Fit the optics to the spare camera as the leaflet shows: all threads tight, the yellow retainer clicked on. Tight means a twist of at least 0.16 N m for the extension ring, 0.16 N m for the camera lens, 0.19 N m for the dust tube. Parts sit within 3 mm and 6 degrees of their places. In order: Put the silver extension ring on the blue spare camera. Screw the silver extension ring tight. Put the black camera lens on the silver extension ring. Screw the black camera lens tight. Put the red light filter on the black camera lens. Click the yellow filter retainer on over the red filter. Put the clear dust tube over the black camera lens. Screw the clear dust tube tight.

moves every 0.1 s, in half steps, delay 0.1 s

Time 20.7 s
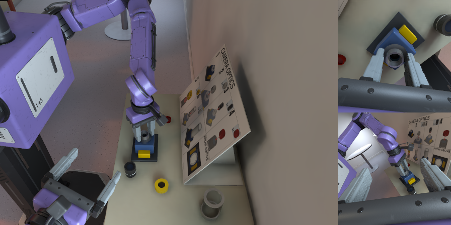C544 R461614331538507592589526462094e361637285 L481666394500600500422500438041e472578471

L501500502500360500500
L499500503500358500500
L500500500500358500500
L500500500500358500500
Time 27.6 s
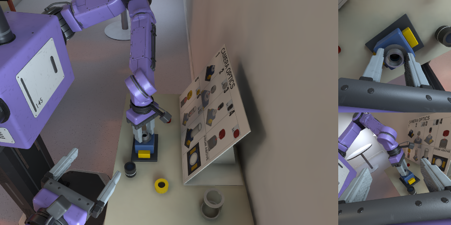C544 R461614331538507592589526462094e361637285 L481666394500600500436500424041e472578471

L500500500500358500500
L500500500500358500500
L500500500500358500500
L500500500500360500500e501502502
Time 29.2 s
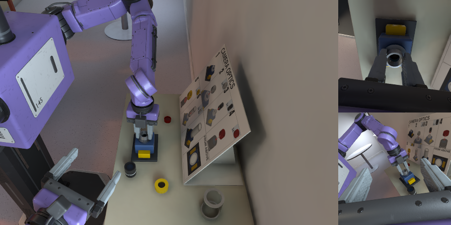C544 R461614331538507592589526462094e361637285 L481666394500600500599500484031e473582472

L500500500500608500500
L500500500500628500493
L500500500500636500500
L500500500500638500500
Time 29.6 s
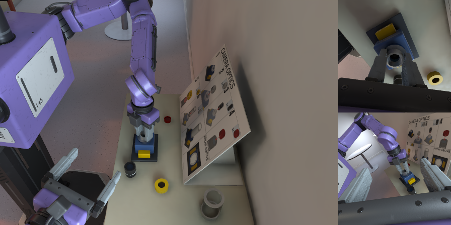C544 R461614331538507592589526462094e361637285 L481666394500600500572500431031e473581472

L500500500500638500500
L498500501500638500500
L498500501500638500500
L498500501500638500500
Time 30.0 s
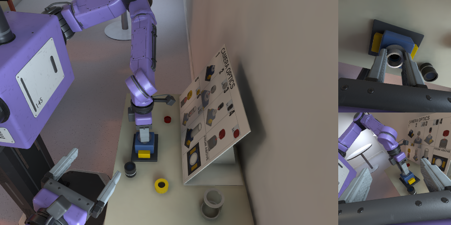C544 R461614331538507592589526462094e361637285 L481666394500600500501500400031e473580472

L498500501500638500500
L498500501500638500500
L499500503500638500500
L499500503500638500500
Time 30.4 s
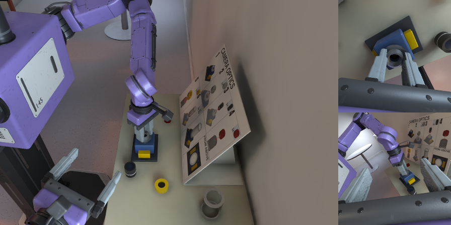C544 R461614331538507592589526462094e361637285 L481666394500600500429500429031e473579471

L499500503502638499500
L499500503502638499500
L499500503502640499500
L499500503500640500500
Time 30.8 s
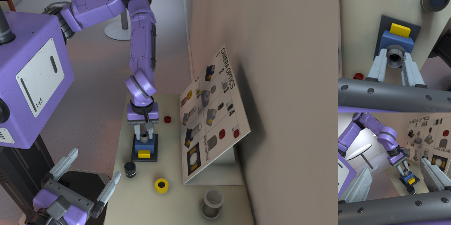C544 R461614331538507592589526462094e361637285 L481666394500600500400500501031e472578471

L499500503500638500500
L501500502500638500500
L501500502500638500500
L501500502502638499500
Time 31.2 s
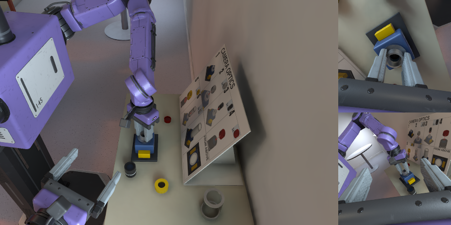C544 R461614331538507592589526462094e361637285 L481666394500600500431500573031e472577471

L501500502502636499500
L501500502502620499504
L501500502500600500500
L501500502500564500500
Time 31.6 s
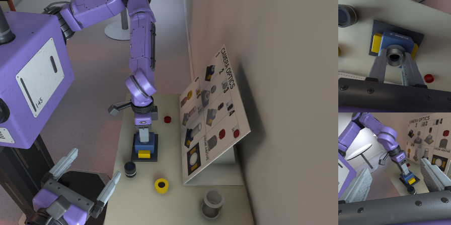C544 R461614331538507592589526462094e361637285 L481666394500600500499500600031e472577471

hold
hold
hold
hold
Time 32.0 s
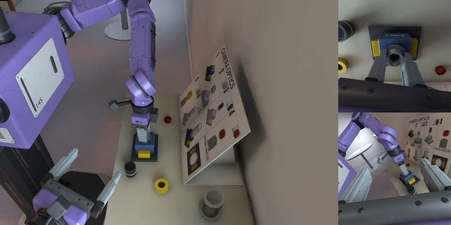C544 R461614331538507592589526462094e361637285 L481666394500600500519500598031e472577471

hold
hold
R500500500500500500466 L501500502502502499519
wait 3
R501506504496500501500 L499496503500492500500
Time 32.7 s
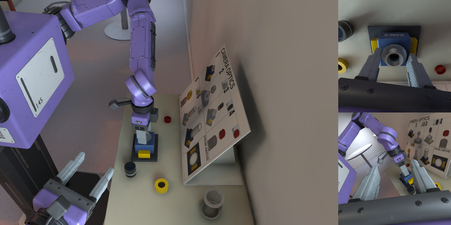C544 R461614331538507592589526462060e361637285 L481666394501600500520500598050e472577470

R502516513489500502500 L503486508498478497500e494486509
R505532526480502506500 L507474517496456493500e487476521
R507548536469502508500 L512460526495434489500e483470533
R508562545462504511500 L514452532492416488500e478468543
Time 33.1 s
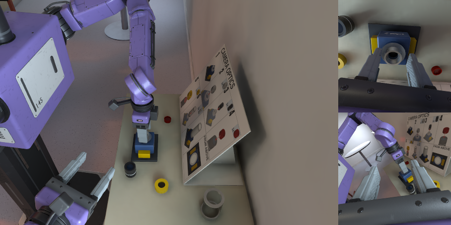C544 R461617333538512592588525461060e361636285 L481665395502600500509500600050e471575472

R510570548457502512500 L517446537490406485500e477468552
R512574550454504511500 L519446543486400486500e473468557
R512576550453504512500 L520448549483398485500e471472560
R510576551453504512500 L523452552481398486500e470478563
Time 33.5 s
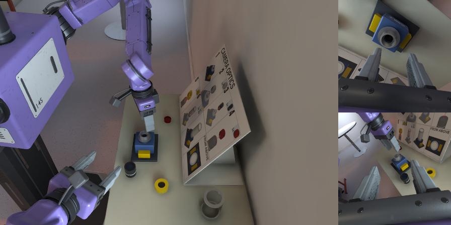C544 R463627340537535586586521454060e362630281 L484656401511599497460507591050e467570479

R510574551453502512500 L522456555479398487500
R509574549453502512500 L523460557477398487500
R510574548453504512500 L524462558472400487500
R509574547453504512500 L525466560471400488500
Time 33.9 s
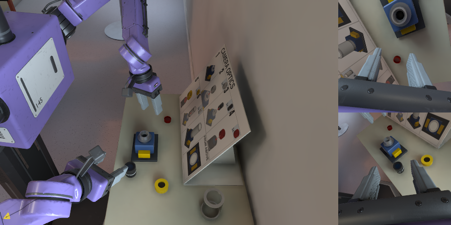C544 R465640349535559573584514448060e369619275 L488649410521598495417521552050e462566491

R509572547453504512500 L527470562467402491500
R510568544454502511500 L525474563465402490500
R509564542461502509500 L526476564463402491500
R507556539471502507500 L526478564460402491500
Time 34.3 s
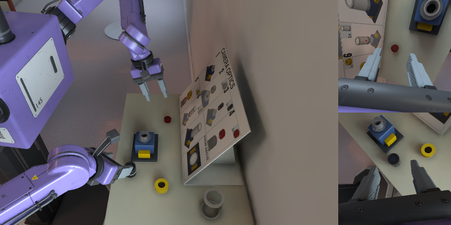C544 R467652356532578554583505444060e387600271 L492643420531595492405531495050e456568503

R506544534483502504500 L527480566458404492500
R505530526 L526482564456406491500
R503516515 L526480564454408492500
L525482563454412492500
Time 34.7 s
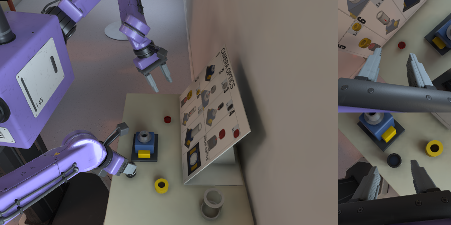C544 R468661363529586543582500443060e404588275 L496640431541591490426527439050e449573515

L523484559456420495500
L518488548462434497500
L514490536472450497500
L510494522482468498500
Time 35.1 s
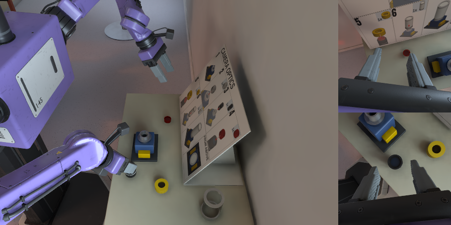C544 R468661363529586543582500443060e405587275 L500637441549586488464508407050e441581524

hold
hold
hold
hold
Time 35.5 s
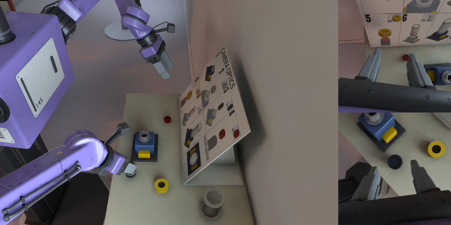C544 R468661363529586543582500443060e405587275 L502636444551585488477500403050e439583527

R506512508
R513528520
R522550529
R523564535
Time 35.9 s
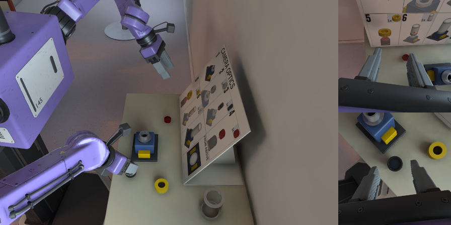C544 R469664365529586542582500443060e408586276 L501636444551585488477501403050e439583526

R519564528
R509554518500500500500
R503534508
R501518502
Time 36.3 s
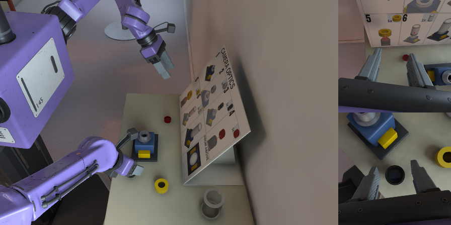C544 R472674369529586542582500443060e420587281 L502636444551585488477501403050e439583526

hold
R500502500
hold
hold
R498500501500500500468
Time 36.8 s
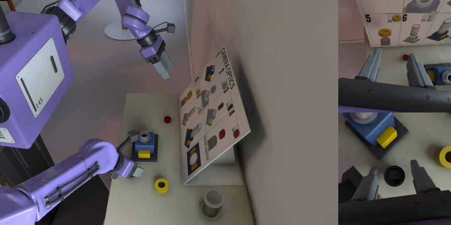C544 R472675369529586542582500443060e421588281 L502636444551585488477501403050e439583526

hold
hold
R500500500
R501492504500502500500
R502478513500506500500
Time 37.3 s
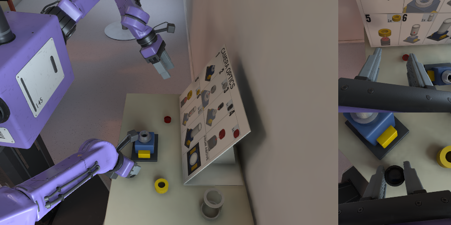C544 R472675369529586542582500443035e421588282 L502636444551585488477501403050e439583526

R504460528498516501490
R507444543498528501500
R512432557498538501500
R512428569498544501500
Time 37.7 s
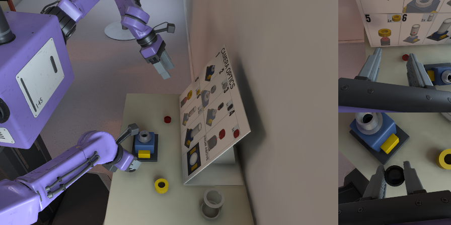C544 R473670373532586539578500437035e423585283 L501636444551585488477501403050e439583526

R513430573499546498500
R513438573501544497500
R509448564502538496500
R507460550503528498500
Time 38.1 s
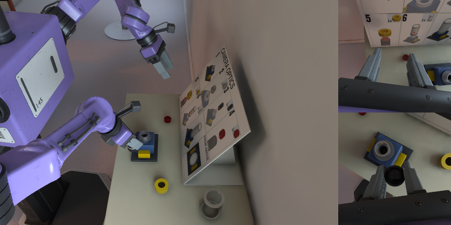C544 R475659384541587529559499419035e433578294 L502636444551585489477501403050e439583526

R504474536502518499500
R503486519
R502494511
hold
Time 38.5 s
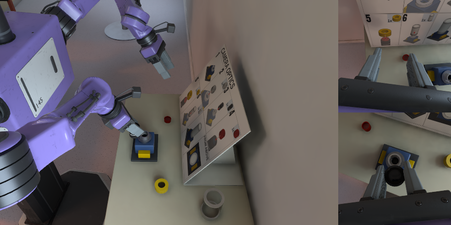C544 R476654392545586524548500412035e439575301 L501636444551585488477501403050e439583526

hold
hold
R511500505
R524502511
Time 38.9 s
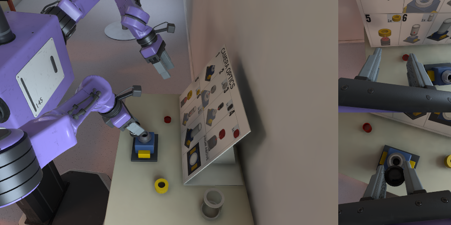C544 R476653392545586524548500412035e439574302 L502636444551585488477501403050e439583526

R534504516
R537506516
R529508512502500499500
R517510508
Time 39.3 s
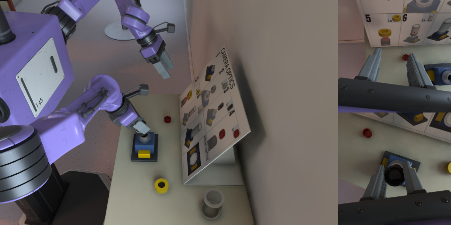C544 R481654395545586524548500412035e441575305 L502636444551585488477501403050e439583526

R507512503
R501512502
R500510500
R500508500
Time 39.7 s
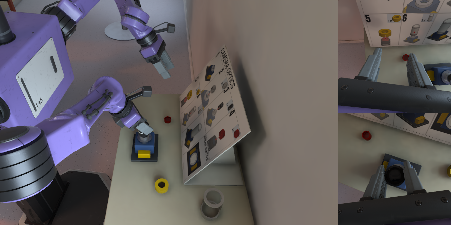C544 R483656395545586525548500412035e443577306 L501636444551585488477501403050e439583526

hold
hold
hold
hold
R500502500500500500514
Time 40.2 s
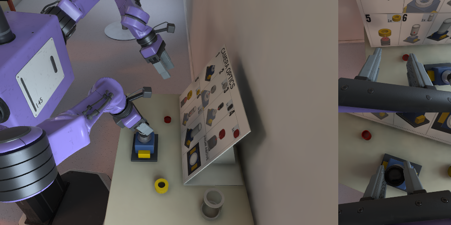C544 R483657395545586525548500412035e443577306 L501636444551585488477501403050e439583526

hold
hold
hold
R499500498496502505500
R498502497491502516500
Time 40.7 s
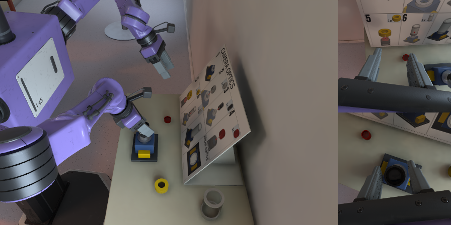C544 R483657395545586525548500412049e443577306 L502636444551585488477501403050e439583526

R496502498485500524500
R494504499483500533500
R494504499481500537500
R493504497481500539500
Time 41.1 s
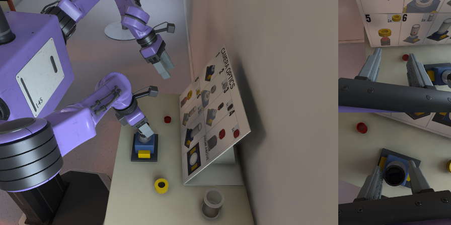C544 R482658395533593517547500412049e445576309 L501636444551585488477501403050e439583526

R493502497479500538500
R493502497479500538500
R493502497482500534500
R493502497484500530500
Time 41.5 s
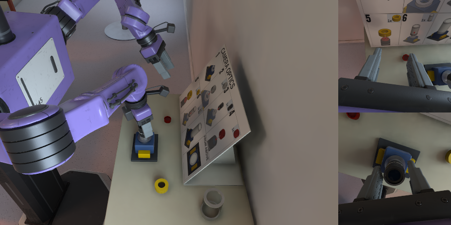C544 R481658394512599506547500412049e448575316 L501636444551585488477501403050e439583526

R494500499490490521500
R497500499493472512500
R499500498498466504500
R499500498498474501500
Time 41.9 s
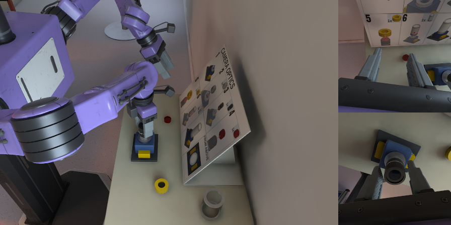C544 R481658394500600500554500416049e450575321 L502636444551585488477501403050e439583526

hold
hold
hold
R500500500502518499481
R500500500502542499500
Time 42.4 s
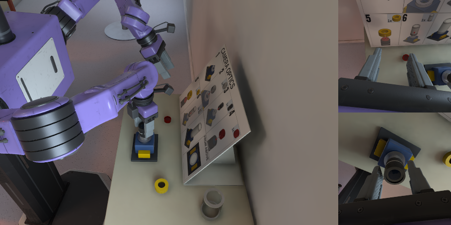C544 R481658394500600500561500421049e450575321 L502636444551585488477501403050e439583526

R500500500500580500500
R500502500500612500500
R500502500500632500500
R500502500500642500492
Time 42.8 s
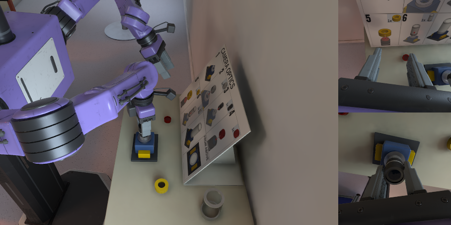C544 R481658394500600500528500404036e450576321 L501636444551585488477501403050e439583526

R500502500500644500500
R500502500500644500500
R500502500500644500500
R500502500500644500500
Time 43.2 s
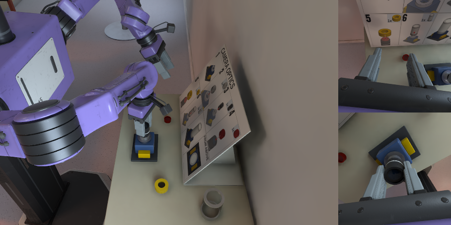C544 R481658394500600500449500414035e451577320 L501636444551585488477501403050e439583526

R500502500500644500500
R500502500500644500500e500502500
R500502500500644500500
R500502500500638500500
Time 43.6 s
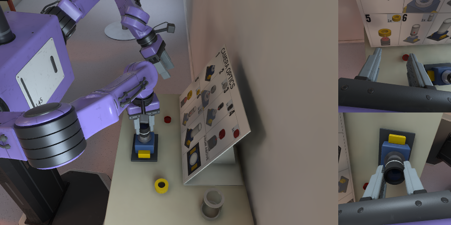C544 R481658394500600500402500479035e451578320 L501636444551585488477501403050e439583526

R500502500500598500500
R500502500500554500500
hold
hold
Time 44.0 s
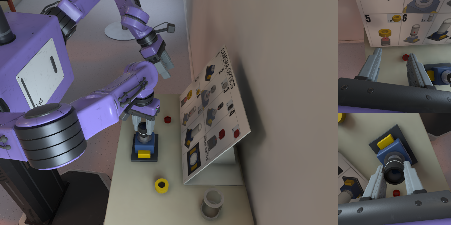C544 R481658394500600500408500540035e451578320 L501636444551585488477501403050e439583526

hold
hold
R500500500500480500510
R500500500500456500500
R500500500500420500500
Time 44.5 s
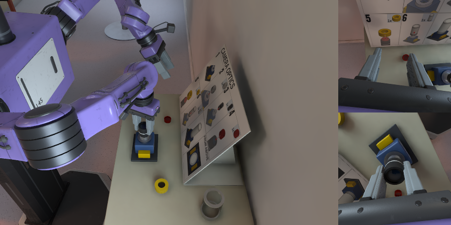C544 R481659394500600500409500541045e451578320 L501636444551585488477501403050e439583526

R499498498500392500500
R499498498500374500500
R500498500500366500500
R500500500500364500500
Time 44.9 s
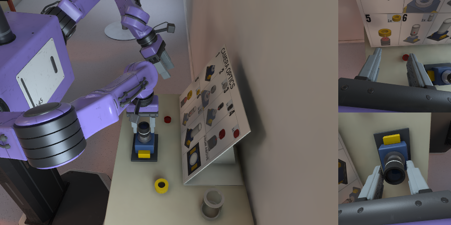C544 R481658394500600500401500488045e451578320 L501636444551585488477501403050e439583526

R500500500500362500500
R500500500500364500500
R500500500500364500500
R500500500500364500500
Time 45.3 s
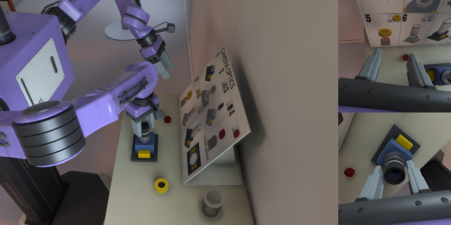C544 R481658394500600500438500421045e450577320 L502636444551585488477501403050e439583526

R500500500500362500500
R500500500500362500500
R500500500500362500500
R500500500500364500500
